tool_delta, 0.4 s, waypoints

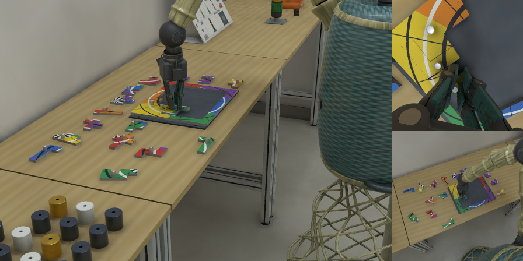R -80 708 1724, 0 100 0, 95 0 31, 11. Base. Camera 747, 0 43 90, 100 1 0

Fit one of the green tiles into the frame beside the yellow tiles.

R499498505500500500496 B500500500
